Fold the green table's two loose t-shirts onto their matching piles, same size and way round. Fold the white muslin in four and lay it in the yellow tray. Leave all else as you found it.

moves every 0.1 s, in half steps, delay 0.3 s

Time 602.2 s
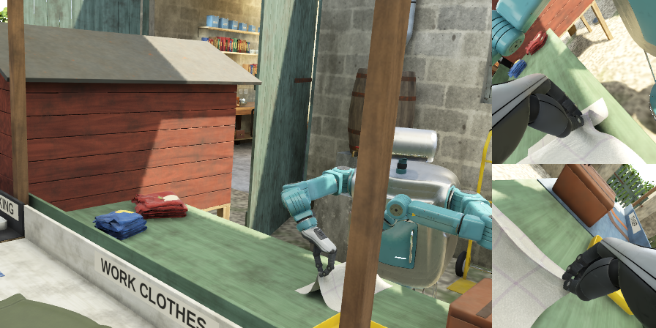C512 R565658610500600500573500432000t516544623i524553625m505552624e551622693 L609658655500600501573500431000t515456622i517445625m505446624e688617601

R499476498499500498500 L500474500
R498474500 L500472500
R498474500499502498500 L498474500
R499474498497502497500 L498476500
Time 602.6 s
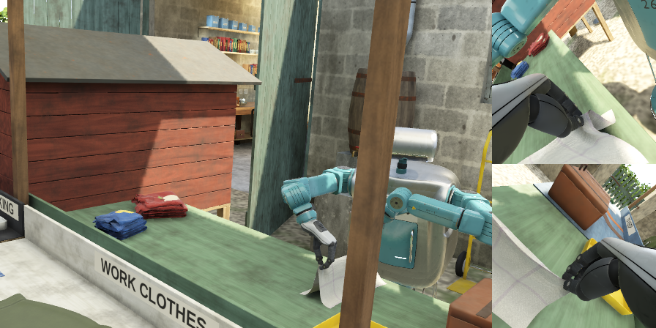C512 R564652609502600499572498431000t516544623i524553625m505552624e551618693 L609652654500600500573500431000t515456622i517445625m505446624e687614602

R497474497 L498474500
R496474499 L498474500e500480502
R498474500498500500500 L500474500
R498474500499500498500 L500474500
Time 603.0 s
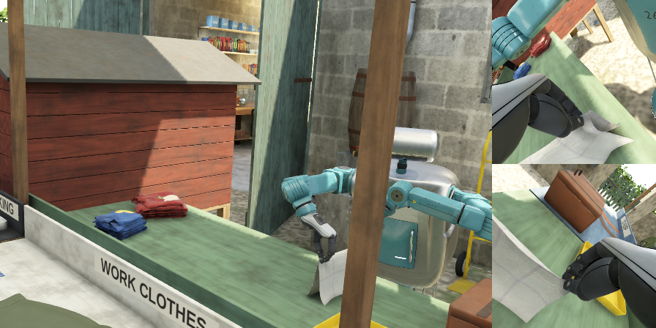C512 R564647609503600497572495431000t516544623i524553625m505552624e551616693 L609647654500600500573500431000t515456622i517445625m505446624e686611602

R496478499499502498500 L498476500
R499486498 L498484500
hold
hold
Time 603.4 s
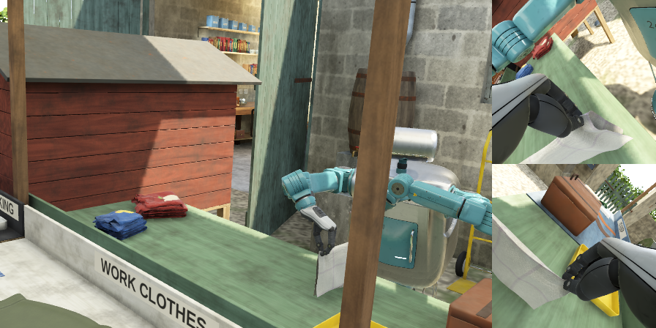C512 R564641609504600496572494431000t516544623i524553625m505552624e552613692 L608641654500600500573500431000t515456622i517445625m505446624e686608602

hold
hold
hold
L502502500
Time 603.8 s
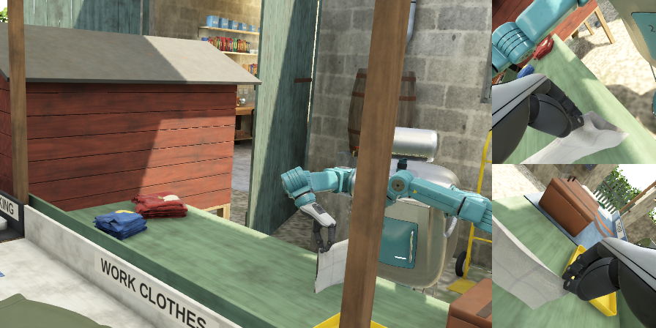C512 R563639608505600495571493430000t516544623i524553625m505552624e552612692 L608639654500600500573500431000t515456622i517445625m505446624e686607603

R500500500
hold
hold
hold
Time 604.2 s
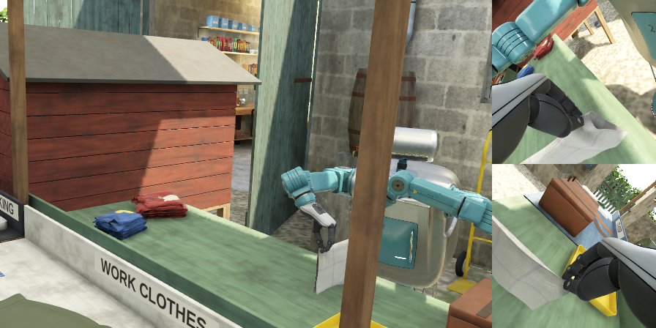C512 R563639608505600495571493430000t516544623i524553625m505552624e552612692 L608639654500600500573500431000t515456622i517445625m505446624e686607603

hold
hold
hold
hold
